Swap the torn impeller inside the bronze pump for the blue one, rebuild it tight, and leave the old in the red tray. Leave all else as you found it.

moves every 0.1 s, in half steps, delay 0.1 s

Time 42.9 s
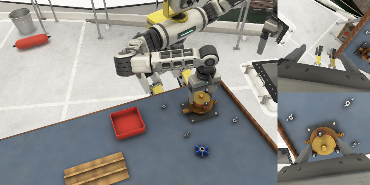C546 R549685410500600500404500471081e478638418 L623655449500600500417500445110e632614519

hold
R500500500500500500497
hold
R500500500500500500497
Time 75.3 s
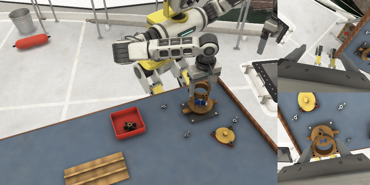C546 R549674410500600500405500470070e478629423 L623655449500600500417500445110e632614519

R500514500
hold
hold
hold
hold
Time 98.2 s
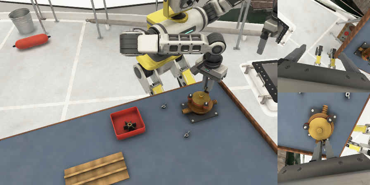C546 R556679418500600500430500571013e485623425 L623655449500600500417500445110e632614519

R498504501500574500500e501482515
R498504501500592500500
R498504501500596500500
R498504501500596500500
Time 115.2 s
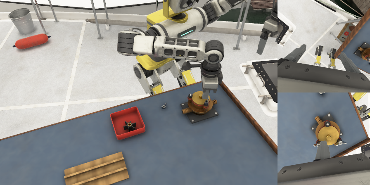C546 R553677405499600500510500600000e483622426 L622655449500600500417500445110e632614519

R526500470500486500500
R509500463500488500500
R495500459499488498500
R478500465499486498500
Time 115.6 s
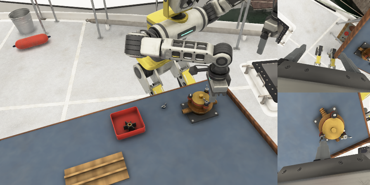C546 R557677399500600500500500600000e489624424 L623655449500600500417500445110e632614519

R468502479500486500500
R463502495500486500500
R461500509498488501500
R470500524498488501500
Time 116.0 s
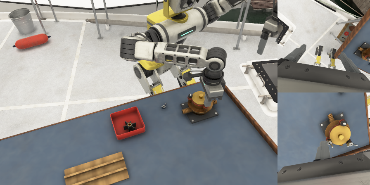C546 R551678396500600500490500599000e485626423 L623655449500600500417500445110e632614519

R485500537501486502500
R500500540503486501500e492490507
R514500537500486500500
R529500524500486500500
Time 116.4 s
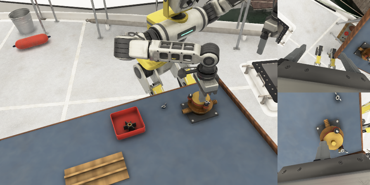C546 R548678403500600500480500598000e479625424 L622655449500600500417500445110e632614519

R538500513500486500500
R541500495502488499500
R534500481500488500500
R519500467500486500500
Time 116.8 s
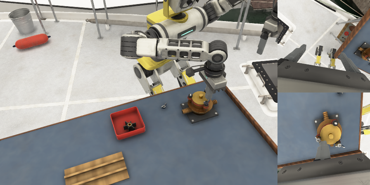C546 R556678404500600500471500596000e485624424 L623655449500600500417500445110e632614519

R506500460499486498500
R490502461500488500500
R476502470500488500500
R465500484500486500500
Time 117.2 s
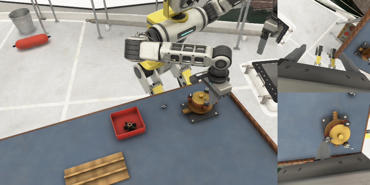C546 R556678397500600501461499592000e488626422 L623655449500600500417500445110e632614519

R459500496498486501500
R465500516498486501500
R474500530500488500500e467496509
R487500538500488500500
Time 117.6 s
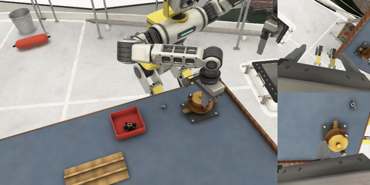C546 R549678398500600500452500588000e482628422 L623655449500600500417500445110e632614519

R504500539500486500500
R521500533503486501500
R533500523503486501500
R540500508500486500500
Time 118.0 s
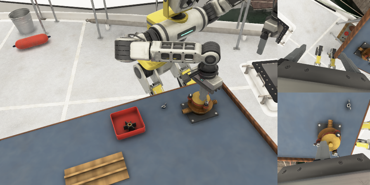C546 R550678405500600500444500583000e480627423 L622655449500600500417500445110e632614519

R539500490500486500500
R529500474500488500500
R518500465499488498500
R500500462499486498500
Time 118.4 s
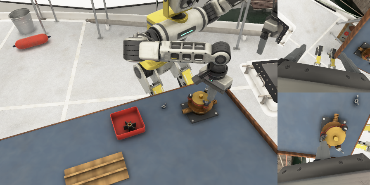C546 R557678402500600500436500577000e487627422 L623655449500600500417500445110e632614519

R486500464500488500500
R486502477500492500500
R492502490
hold
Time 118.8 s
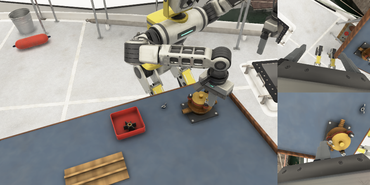C546 R555678396500600500430500572000e488629421 L623655449500600500417500445110e632614519

hold
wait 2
R500490500
R500482500
R501468502e505482509
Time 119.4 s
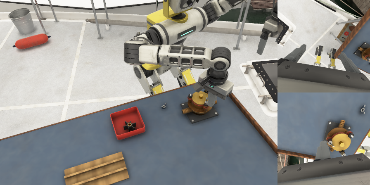C546 R555677396500600500430500572000e488629421 L623655449500600500417500445110e632614519

R495462504
R467474515
R434494530500500500528
R404504542
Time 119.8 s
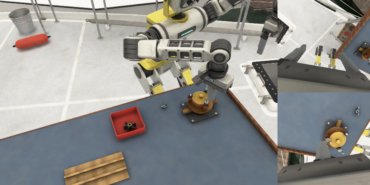C546 R553671398500600500430500572000e486626423 L623655449500600500417500445110e632614519

R388506551
R379510556e380534531
R381520555e385548535
R396548550e399566531
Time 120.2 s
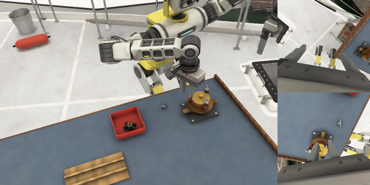C546 R530672408501600499430501572028e462631427 L623655449500600500417500445110e632614519

R418578539
R450588522
R478582509
R495560504
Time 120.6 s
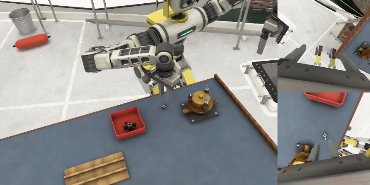C546 R513686416501600500430501572028e444646433 L622655449500600500417500445110e632614519

R498538501
R500516500
hold
hold
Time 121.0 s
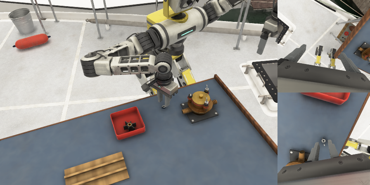C546 R512695417500600500430500572028e442650433 L623655449500600500417500445110e632614519

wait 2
R500506500
R499516498
R499526498
R500530500
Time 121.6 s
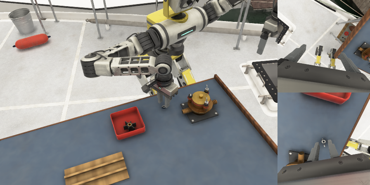C546 R512697416500600500430500572028e442650433 L623655449500600500417500445110e632614519

R501526502
R500516500
R500506500
R500502500
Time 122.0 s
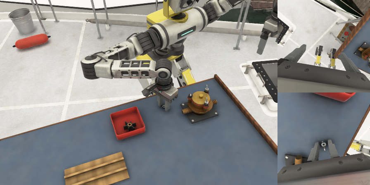C546 R512702416500600500430500572028e442652433 L623655449500600500417500445110e632614519

hold
R500500500500502500472
hold
hold
hold
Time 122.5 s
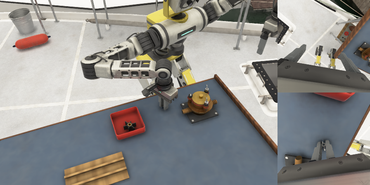C546 R512702417500600500431500572013e442652433 L623655449500600500417500445110e632614519

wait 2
R500492500
R500484500
R500472500
R502460499
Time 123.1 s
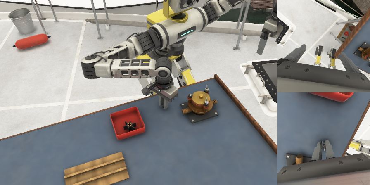C546 R512700417500600500431500572013e442652433 L623655449500600500417500445110e632614519

R502440499
R506424498
R526410496e531444492
R551406494
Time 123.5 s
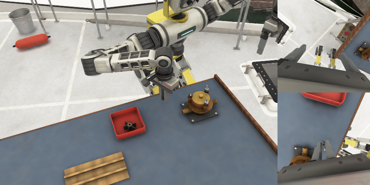C546 R513686416500600500431500572013e444648432 L623655449500600500417500445110e632614519

R583428490
R605462487
R601490486
R577506490
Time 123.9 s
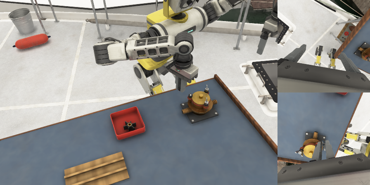C546 R529673414499600500431499572013e459632428 L623655449500600500417500445110e632614519

R540520493e534488493
R514526498
R500516500
hold
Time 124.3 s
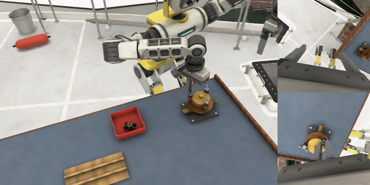C546 R539677413500600500431500572013e469629425 L623655449500600500417500445110e632614519

hold
R500500500
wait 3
R500502500
R500506500
R500512500
R499514498
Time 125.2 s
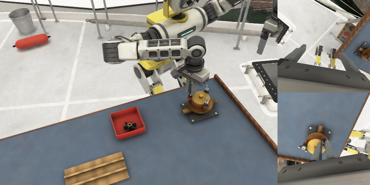C546 R539677413500600500431500572013e468629425 L623655449500600500417500445110e632614519

R499512498500506500500
R500508500500538500500
R500504500500574500500
R500502500500590500500e501484508
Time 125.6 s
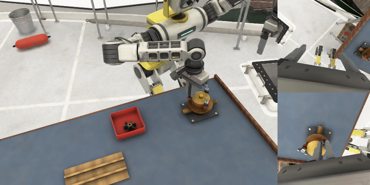C546 R539680413500600500439500580013e468630425 L623655449500600500417500445110e632614519

R500502500500594500500
R500502500500596500500
R500502500500588500500e504482511
R500502500500556500500
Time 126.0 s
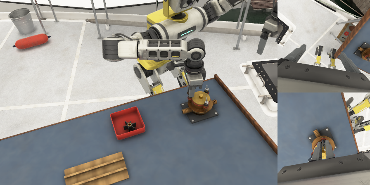C546 R539680413500600500503500600013e468627426 L623655449500600500417500445110e632614519

R500502500500522500500
hold
hold
R500502500500498500515
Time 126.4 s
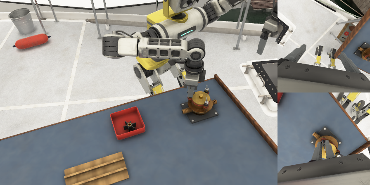C546 R539680413500600500528500596013e468625428 L623655449500600500417500445110e632614519

hold
hold
hold
R500496500
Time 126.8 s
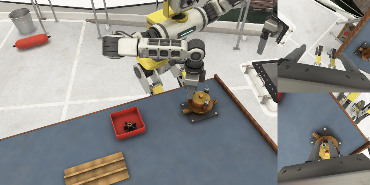C546 R539680413500600500528500596028e468625428 L623655449500600500417500445110e632614519

R500472500
R499452498
R499462490
R496486480500500500472
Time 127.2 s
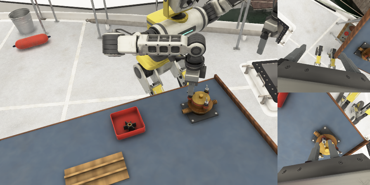C546 R539674412500600500528500596028e468624428 L623655449500600500417500445110e632614519

R493500477
R493502479
R496506487
R498512494
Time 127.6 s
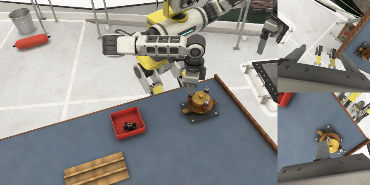C546 R538673408500600500528500596000e468625428 L623655449500600500417500445110e632614519

R499520498
R499522503
R487516513500492500500
R478506522500484500500
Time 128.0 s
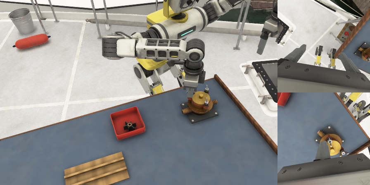C546 R537677408500600500527500596000e468626427 L623655449500600500417500445110e632614519

R483500531500482500500
R495498535500480500500
R510500537501480502500e506488504
R525500532501480502500
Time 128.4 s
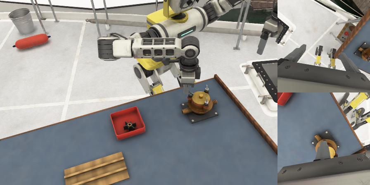C546 R534677415500600500513500599000e464628428 L623655449500600500417500445110e632614519

R537500515500480500500
R540500500502482499500
R535500484502482499500
R526500470500480500500
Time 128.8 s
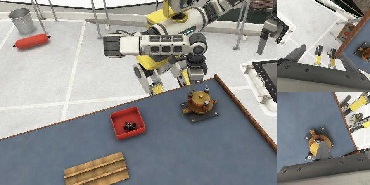C546 R541677417500600500501500600000e470625427 L623655449500600500417500445110e632614519

R509500463499480498500
R495500459499482498500
R479500467500482500500
R468502479500482500500
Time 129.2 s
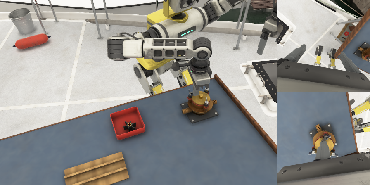C546 R543677410500600500485500599000e473626425 L623655449500600500417500445110e632614519

R461502496498480501500
R461500510498480501500
R473498526500480500500e470504512
R484500535500482500500
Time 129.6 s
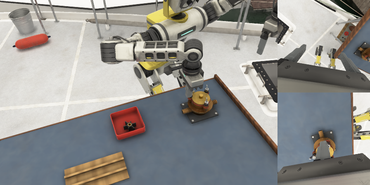C546 R535678409500600499471501596000e466630426 L623655449500600500417500445110e632614519

R500500538500482500500
R516500535500480500500
R530500526503480501500
R538500515503480501500
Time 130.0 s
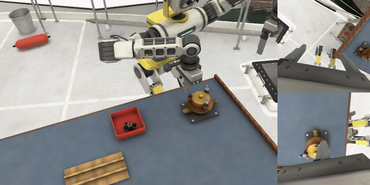C546 R536678417500600499458501591000e464629427 L623655449500600500417500445110e632614519

R540500493500482500500
R533500479499482498500
R521500466499482498500
R506500460500480500500
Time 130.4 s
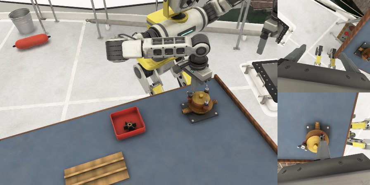C546 R543678415500600500445500584000e472628425 L623655449500600500417500445110e632614519

R488502464500480500500
R474500471500482500500e479508500
R463500483500482500500e470508505
R462500500500480500500
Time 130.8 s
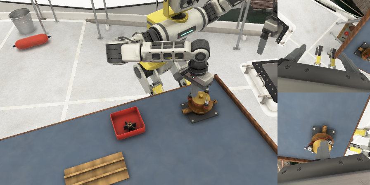C546 R540677408500600500434500575000e471630424 L623655449500600500417500445110e632614519

R466502517500480500500
R474500530500482500500
R487500538500482500500
R504500539501480502500
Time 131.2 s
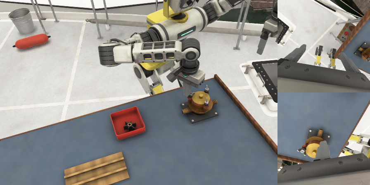C546 R534678412501600500424501565000e464632425 L623655449500600500417500445110e632614519

R521500533501480502500
R535500522500480500500
R539500504500482500500
R536500488500482500500
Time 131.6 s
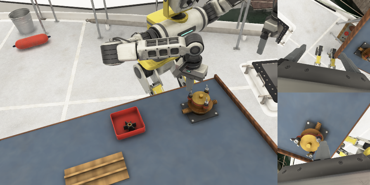C546 R539678418500600499415500553000e467631425 L623655449500600500417500445110e632614519

R530500476501480497500
R518500465499480498500e519498494
R500500460500482500500
R486500464500484500500
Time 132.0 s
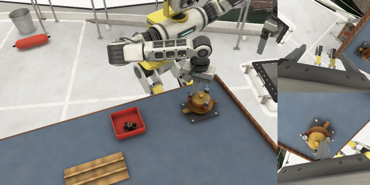C546 R544678412500600500409500541000e473630423 L623655449500600500417500445110e632614519

R486502477500490500500
hold
hold
R500500500
